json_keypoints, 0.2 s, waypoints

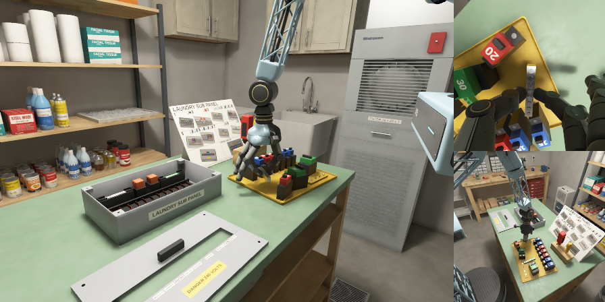R 565 -191 76, -5 -5 -100, 75 66 -7, 9, tips 0 -16 175, 30 101 174, 0 16 178, -30 97 175. Camera 252 626 424, 47 -82 -31, -86 -50 1
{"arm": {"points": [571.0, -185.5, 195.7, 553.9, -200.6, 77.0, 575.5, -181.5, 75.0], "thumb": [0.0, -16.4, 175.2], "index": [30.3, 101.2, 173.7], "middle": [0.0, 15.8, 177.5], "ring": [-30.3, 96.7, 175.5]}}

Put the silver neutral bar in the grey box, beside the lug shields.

{"arm": {"points": [574.3, -181.8, 213.8, 560.7, -194.2, 94.8, 575.4, -180.7, 93.4], "thumb": [0.0, -9.2, 172.2], "index": [30.3, 98.3, 174.9], "middle": [0.0, 2.0, 172.2], "ring": [-30.3, 95.1, 176.5]}}
